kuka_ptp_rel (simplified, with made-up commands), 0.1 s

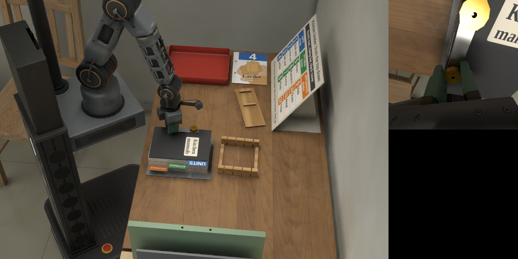R joints 45 17 145 1 18 144, 246 -188 97, 0 0 -100, -17 -98 0, 25. Torso joints 519. Base. Camera -314 -1380 1464, 33 60 -73, 88 -48 0

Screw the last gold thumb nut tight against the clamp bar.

PTP_REL {A1 -0.02, A2 0.04, A3 0.00, A4 -0.06, A5 -0.05, A6 -0.04}
GRIP(34.4)
